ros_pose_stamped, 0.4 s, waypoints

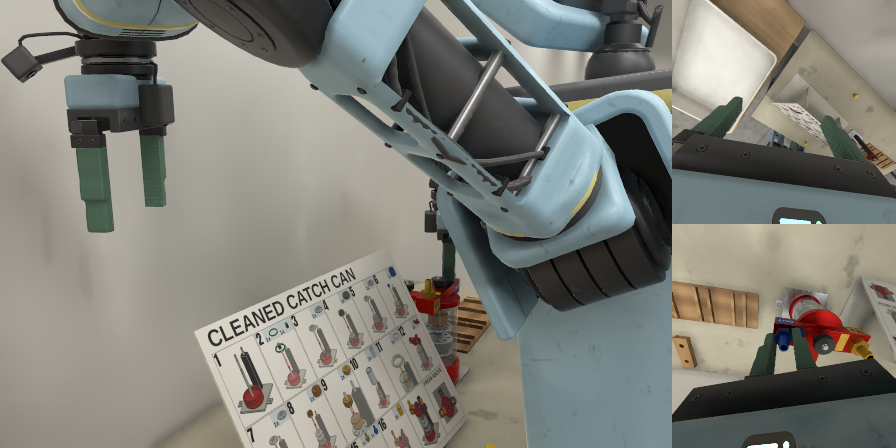R 293 -274 187, 0 0 -100, -37 93 0, 23. L 402 356 411, 0 0 -100, 40 -92 0, 110. Base. Camera -50 755 515, 48 -85 -21, -87 -49 -2
right_pose: {position: {x: 0.2935, y: -0.2735, z: 0.1867}, orientation: {x: 0.186, y: -0.983, z: 0.000, w: 0.000}}
right_gripper: {position: 0.0234}
left_pose: {position: {x: 0.4018, y: 0.3564, z: 0.4110}, orientation: {x: -0.979, y: -0.202, z: -0.001, w: 0.001}}
left_gripper: {position: 0.1100}
base: {forward: 0.0000, left: 0.0000, turn_left: 0.000}

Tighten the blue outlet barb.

right_pose: {position: {x: 0.2935, y: -0.2737, z: 0.1866}, orientation: {x: -0.252, y: -0.968, z: -0.001, w: 0.000}}
right_gripper: {position: 0.0163}
left_pose: {position: {x: 0.4017, y: 0.3563, z: 0.4112}, orientation: {x: -0.979, y: -0.202, z: -0.001, w: 0.000}}
base: {forward: -0.0001, left: -0.0001, turn_left: 0.000}
